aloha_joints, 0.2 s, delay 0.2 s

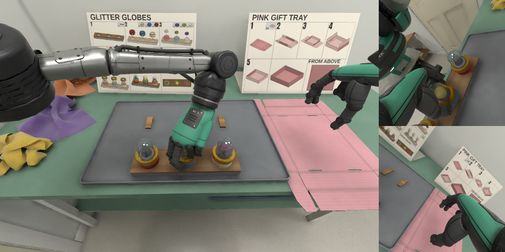R joints 146 93 -117 132 -103 74 -142, 453 -310 172, 0 0 -100, 100 5 0, 69, tips 15 5 124, 24 89 125, 6 89 126, -10 40 66, -22 40 59. L joints 109 10 -102 83 122 -109 -139, 407 9 70, -1 -1 -100, 83 -55 0, 53, tips 16 -12 124, 24 -80 126, 6 -80 125, -10 -43 56, -22 -42 51. Torso joints 175. Base. Head 0 35. Camera 180 0 417, 68 0 -74, 0 -100 0
[1.908, 0.167, -1.774, 1.457, 2.134, -1.902, -2.428, 0.56, 0.016, -0.012, 0.124, 0.024, -0.080, 0.126, 0.006, -0.080, 0.125, -0.010, -0.043, 0.056, -0.022, -0.042, 0.051, 2.546, 1.623, -2.036, 2.298, -1.791, 1.294, -2.482, 0.72, 0.015, 0.005, 0.124, 0.024, 0.089, 0.125, 0.006, 0.089, 0.126, -0.010, 0.040, 0.066, -0.022, 0.040, 0.059, 0.175, 0.000, 0.000, 0.000, -0.002, 0.612]

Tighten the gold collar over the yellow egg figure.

[1.909, 0.166, -1.775, 1.457, 2.133, -1.900, -2.428, 0.73, 0.015, -0.004, 0.124, 0.023, -0.090, 0.126, 0.006, -0.089, 0.125, -0.010, -0.042, 0.060, -0.021, -0.040, 0.056, 2.546, 1.623, -2.036, 2.298, -1.791, 1.294, -2.482, 0.72, 0.015, 0.004, 0.124, 0.024, 0.089, 0.125, 0.006, 0.089, 0.126, -0.010, 0.040, 0.066, -0.021, 0.040, 0.059, 0.175, 0.000, 0.000, 0.000, -0.004, 0.614]
